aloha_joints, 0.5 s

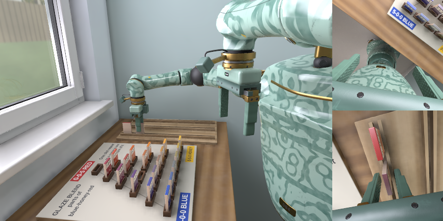R joints 105 81 -98 75 -120 102 -11, 461 -607 53, 0 0 -100, -45 -89 0, 28. L joints 140 11 -86 109 -86 107 -120, 328 -14 275, 0 0 -100, -7 -100 0, 110. Torso joints 229. Base. Camera 611 428 466, -25 -92 -31, -96 28 -4
[2.438, 0.198, -1.503, 1.908, -1.507, 1.866, -2.087, 1.00, 1.836, 1.412, -1.704, 1.304, -2.099, 1.782, -0.192, 0.26, 0.229, 0.000, 0.000, 0.000]

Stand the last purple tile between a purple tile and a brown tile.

[2.438, 0.198, -1.503, 1.908, -1.507, 1.866, -2.087, 1.00, 1.835, 1.410, -1.704, 1.300, -2.097, 1.781, -0.193, 0.00, 0.229, 0.000, 0.000, 0.000]
